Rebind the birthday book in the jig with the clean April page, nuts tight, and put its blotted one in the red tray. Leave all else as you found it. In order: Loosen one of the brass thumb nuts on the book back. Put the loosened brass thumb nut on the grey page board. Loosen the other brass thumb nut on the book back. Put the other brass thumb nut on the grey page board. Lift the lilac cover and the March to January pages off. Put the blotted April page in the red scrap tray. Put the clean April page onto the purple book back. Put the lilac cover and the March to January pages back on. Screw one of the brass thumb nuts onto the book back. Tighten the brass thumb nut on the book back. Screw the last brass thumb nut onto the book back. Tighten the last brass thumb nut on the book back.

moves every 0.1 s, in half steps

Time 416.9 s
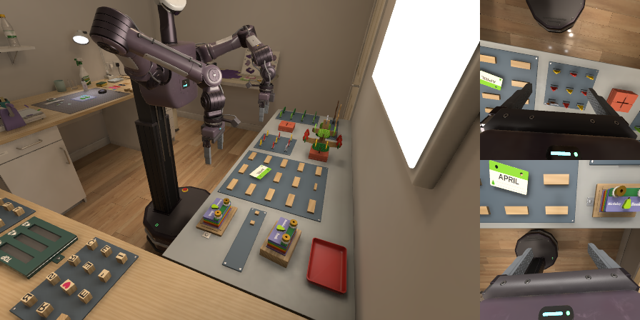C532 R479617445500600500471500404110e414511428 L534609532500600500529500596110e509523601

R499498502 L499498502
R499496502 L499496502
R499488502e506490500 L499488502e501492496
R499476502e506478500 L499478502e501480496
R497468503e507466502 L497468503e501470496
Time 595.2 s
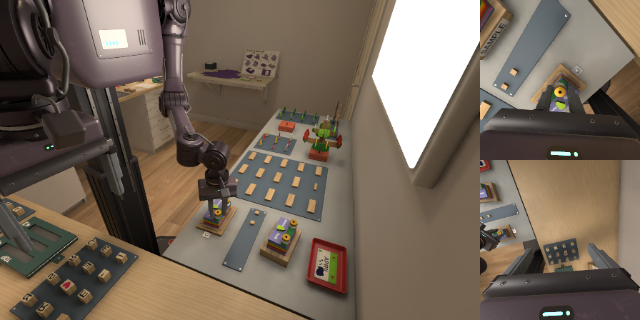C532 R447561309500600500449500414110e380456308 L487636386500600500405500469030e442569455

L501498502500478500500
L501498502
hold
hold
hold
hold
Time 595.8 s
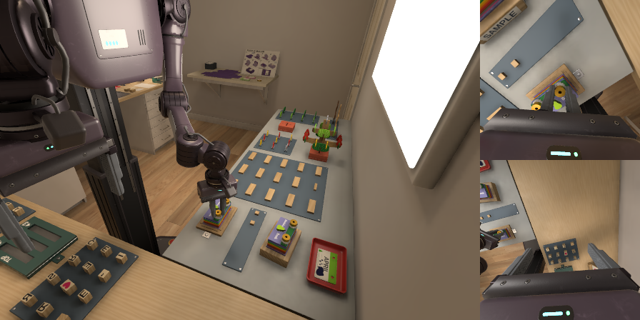C532 R447561309500600500449500414110e380456308 L487636386500600500409500460020e442569455

L499500502500550500500
L499500502499600498500
L499500504500616500500
L499500502500616500500
L499500502500616500500
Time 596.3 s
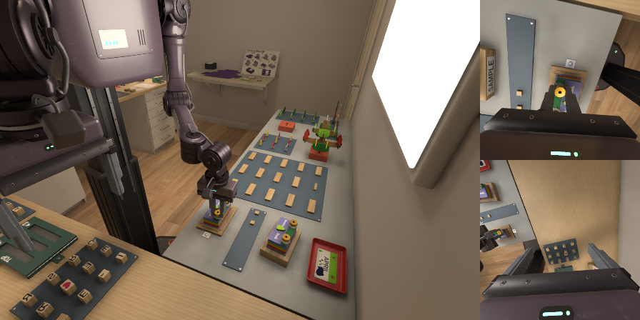C532 R447561309500600500449500414110e380456308 L487636386500600500408500539020e444570461

L499500502500618500500
L499500502500618500500
L499500502500616500500
L499500504500616500500
L499500504500616500500
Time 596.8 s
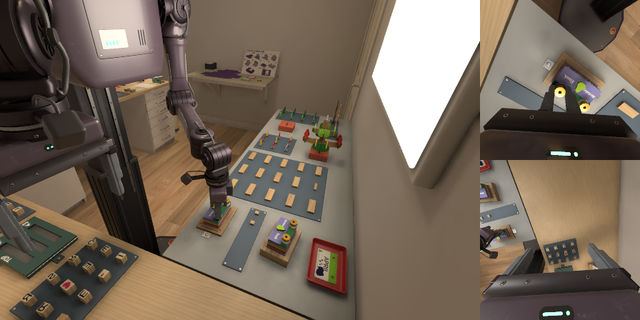C532 R447561309500600500449500414110e380456308 L487636386500600500496500600020e445571466

L499500502500616500500
L501500502500616500500
L501500502500616500500
L501500502500616500500
L501500502500616500500
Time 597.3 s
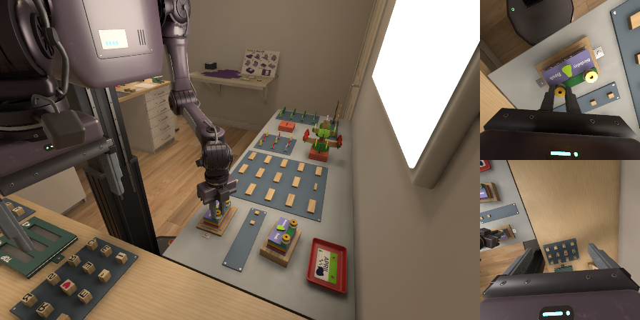C532 R447561309500600500449500414110e380456308 L487636386500600500588500547020e448571466

L499500502500618500500
L499500504500618500500e531496486
L499500504500616500500
L501500502500616500500
L501500502500616500500
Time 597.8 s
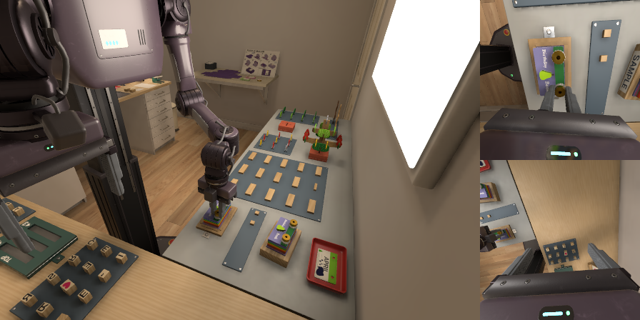C532 R447561309500600500449500414110e380456308 L487636386500600500581500441020e456570464

L501500502500616500500
L499500502500616500500
L499500502500616500500
L499500502500616500500
L499500502500616500500
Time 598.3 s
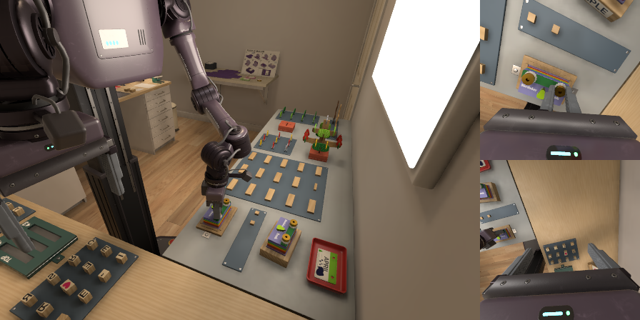C532 R447561309500600500449500414110e380456308 L487636386500600500493500400020e472565462

L499500502499616498500e558474497
L499500502500616500500
L499500502500608500510
L499500502500568500500
hold
